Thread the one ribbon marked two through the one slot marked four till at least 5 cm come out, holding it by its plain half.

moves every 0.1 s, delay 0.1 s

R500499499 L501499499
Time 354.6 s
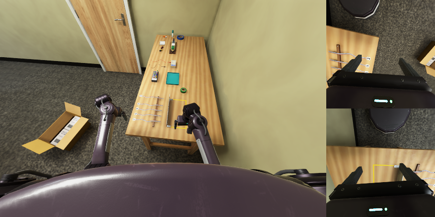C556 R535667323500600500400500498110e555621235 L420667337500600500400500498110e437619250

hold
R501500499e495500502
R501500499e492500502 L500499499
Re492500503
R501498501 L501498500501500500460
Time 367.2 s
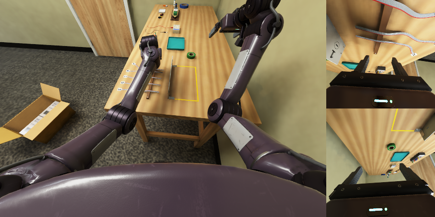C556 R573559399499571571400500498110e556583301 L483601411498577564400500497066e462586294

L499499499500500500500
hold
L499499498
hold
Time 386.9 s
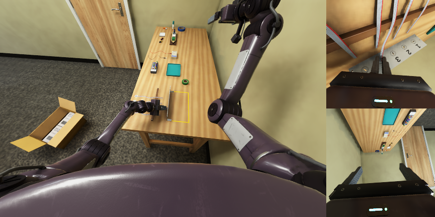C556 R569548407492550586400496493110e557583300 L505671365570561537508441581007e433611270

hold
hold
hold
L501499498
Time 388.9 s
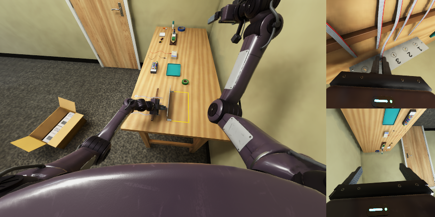C556 R569548407492550586400496493110e557583300 L504672365570564533509447584007e433609272

hold
hold
hold
L501499499
L502499499
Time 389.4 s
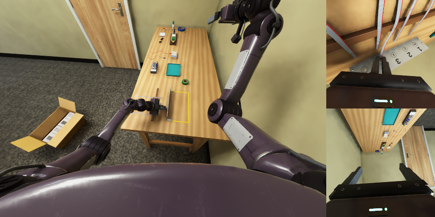C556 R569548407492550586400496493110e557583300 L503672366570564533509447584007e433609273

L503499498
L503499498
L503499498
L503499499
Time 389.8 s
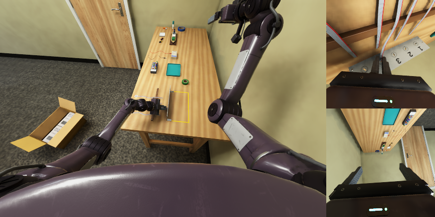C556 R569548407492550586400496493110e557583300 L505672365570564533509447584007e434609272

hold
L500499499
hold
hold
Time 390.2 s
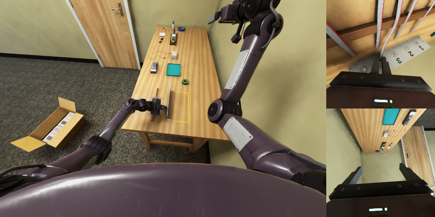C556 R569548407492550586400496493110e557583300 L506672365570564533509447584007e434609273

hold
hold
hold
L499499499
hold
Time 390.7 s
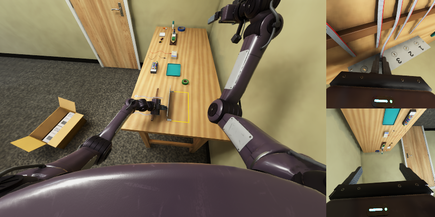C556 R569548407492550586400496493110e557583300 L505672365570564533509447584007e434609273

hold
hold
L502498499
L503498498
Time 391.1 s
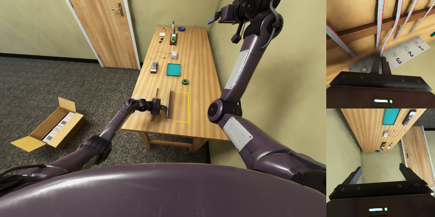C556 R569548407492550586400496493110e557583300 L506672366570564533509447584007e434609273

L504499498
L503500498
hold
hold
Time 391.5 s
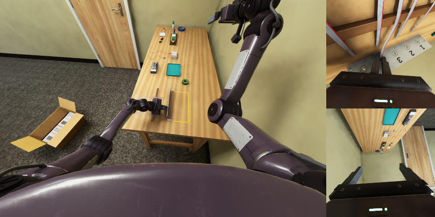C556 R569548407492550586400496493110e557583300 L507672365570564533509447584007e435609273

L499499499500500500521
hold
hold
hold
hold
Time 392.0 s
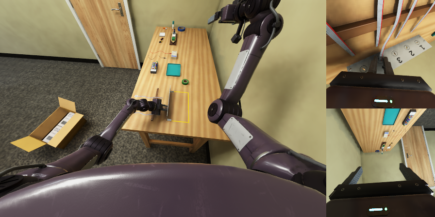C556 R569548407492550586400496493110e557583300 L507672365570564533509447584028e435609273

hold
L500499499500500501500
L498499499498500504500
L496499499496501507500
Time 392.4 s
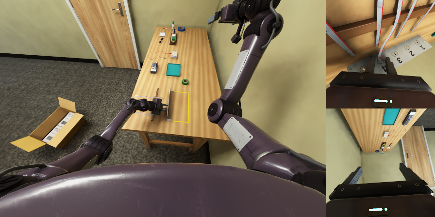C556 R569548407492550586400496493110e557583300 L507672365568566532510448585028e435609273

L493500500494501511500
L491501501492501514500
L488501502491500515500
L486502503491501515500
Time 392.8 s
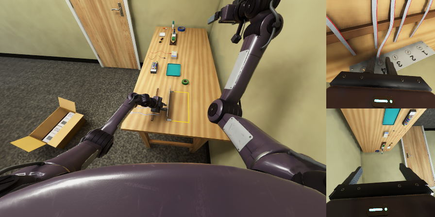C556 R569548407492550586400496493110e557583300 L503673367554581523520461590028e437604280

L484502504491501515500
L482502504491501515500
L484503504492501515500
L486502505492500515500e531465527
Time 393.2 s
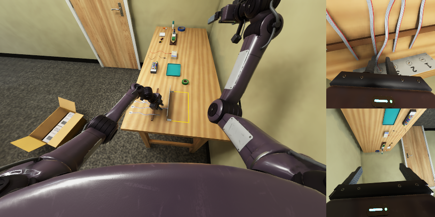C556 R569548407492550586400496493110e557584300 L496674369535593511528479594028e443593292

L489500505492500516500e538459525
L492500502492501515500e541457521
L495500497493501513500e531471511
L497500493494501510500
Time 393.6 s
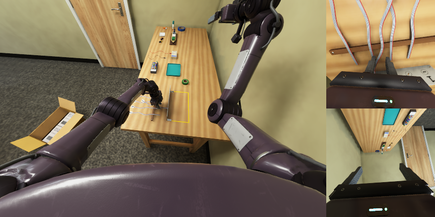C556 R569548407492550586400496493110e556583300 L492675371514599499532496595028e458578300

hold
L497498495
hold
L498498497500500500500
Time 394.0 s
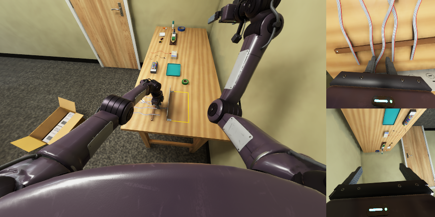C556 R569548407492550586400496493110e556583300 L492675371510599496532500595028e460577300

hold
hold
hold
hold
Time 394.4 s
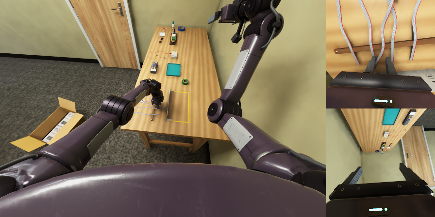C556 R569548407492550586400496493110e556583300 L492676371510599496532501595028e460578299

L498497496500500500497
hold
hold
L499498495501500500497
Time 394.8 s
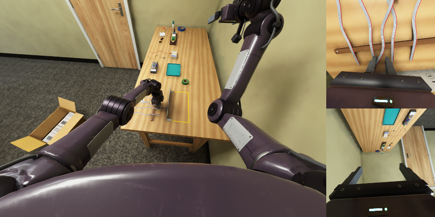C556 R569548407492550586400496493110e556583300 L492675371509599496532501595025e460578299

hold
L498497496500500500497
hold
L498498496500500500497
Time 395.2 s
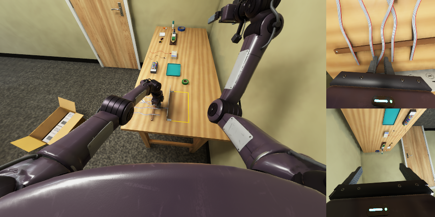C556 R569548407492550586400496493110e556583300 L492675371509599496532501595019e460578299

hold
L499497495500500500497
hold
L498497496501500500497
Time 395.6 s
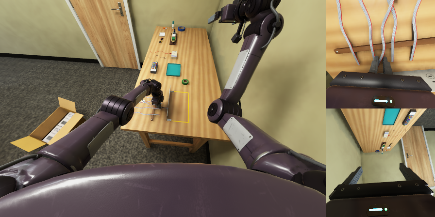C556 R569548407492550586400496493110e556583300 L492675371509599496532501595013e460578299

L498498496
L498498496500500500497
hold
L499497496500500500497
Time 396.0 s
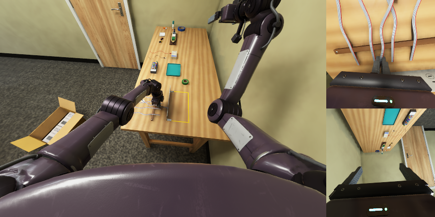C556 R569548407492550586400496493110e556583300 L492676371509600496532501595004e460578299

hold
hold
L498497495
L499495494501498499500e496504499
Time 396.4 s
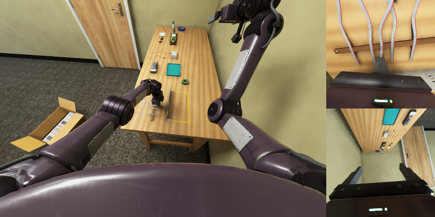C556 R569548407492550586400496493110e556583300 L492675371509600496532501595000e460578299

L500493491501495499500e491511496
L503492487500492500500e491518492
L507492485500490500500
L510494487500490500500
